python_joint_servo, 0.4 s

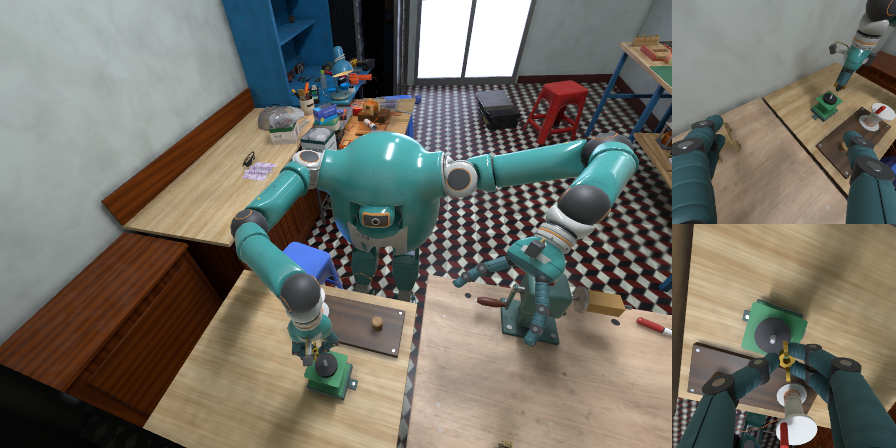R joints 108 37 -66 67 -91 102 -55, 578 -72 137, 1 -4 -100, 32 -95 5, 7, tips 0 -12 145, 12 11 146, -12 12 146. L joints 51 111 -15 114 -53 44 -104, 500 278 300, 61 -54 -58, -67 -74 -1, 126, tips 0 75 146, 12 -74 147, -12 -74 147. Torso joints 444. Base. Camera 849 133 830, -68 -26 -68, -25 96 -12
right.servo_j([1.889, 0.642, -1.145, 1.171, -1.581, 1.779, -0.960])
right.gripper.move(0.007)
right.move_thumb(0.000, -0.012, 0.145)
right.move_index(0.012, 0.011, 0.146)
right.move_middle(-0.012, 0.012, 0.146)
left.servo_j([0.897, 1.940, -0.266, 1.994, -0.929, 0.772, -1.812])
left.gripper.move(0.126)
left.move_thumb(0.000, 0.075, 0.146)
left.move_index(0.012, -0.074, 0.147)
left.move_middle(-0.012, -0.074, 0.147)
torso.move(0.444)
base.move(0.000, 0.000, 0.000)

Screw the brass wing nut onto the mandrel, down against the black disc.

right.servo_j([1.890, 0.586, -1.162, 1.123, -1.602, 1.755, -0.956])
right.gripper.move(0.000)
right.move_thumb(0.000, 0.002, 0.138)
right.move_index(0.012, 0.000, 0.141)
right.move_middle(-0.012, 0.000, 0.141)
left.servo_j([0.896, 1.942, -0.267, 1.994, -0.925, 0.769, -1.816])
left.move_thumb(0.000, 0.076, 0.146)
